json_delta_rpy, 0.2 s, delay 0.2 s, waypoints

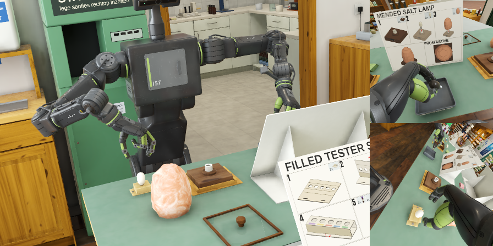R 423 -216 133, 0 0 -100, 16 99 0, 52, tips 15 13 124, 23 80 125, 6 80 125, -10 40 66, -22 40 60. L 376 326 107, 7 -48 -87, -99 -16 0, 18, tips 15 -32 124, 23 -65 125, 6 -64 125, -10 -43 56, -22 -42 51. Base. Camera 1752 -447 676, -91 27 -32, 32 94 -10

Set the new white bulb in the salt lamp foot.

{"right": {"position": {"x": 1.3, "y": 2.3, "z": -1.9}, "rotation": {"roll": 0.0, "pitch": -0.1, "yaw": -0.4}, "grip": 0.55, "thumb": {"thumb_x": 0.1, "thumb_y": -0.4, "thumb_z": 0.0}, "index": {"index_x": 0.0, "index_y": 1.0, "index_z": 0.0}, "middle": {"middle_x": 0.0, "middle_y": 0.4, "middle_z": 0.0}, "ring": {"ring_x": 0.1, "ring_y": 0.1, "ring_z": 1.4}, "little": {"little_x": 0.6, "little_y": -0.3, "little_z": -0.3}}, "left": {"position": {"x": 0.2, "y": 0.0, "z": -14.2}, "rotation": {"roll": -0.1, "pitch": -0.4, "yaw": -0.2}, "grip": 0.02, "thumb": {"thumb_x": 2.2, "thumb_y": -23.2, "thumb_z": -8.3}, "index": {"index_x": -2.0, "index_y": 13.4, "index_z": -4.5}, "middle": {"middle_x": -1.1, "middle_y": 10.9, "middle_z": -4.3}, "ring": {"ring_x": 0.1, "ring_y": 0.4, "ring_z": 0.0}, "little": {"little_x": 0.5, "little_y": 0.2, "little_z": 0.3}}, "base": {"forward": 0.6, "left": 0.2, "turn_left": 0.0}}
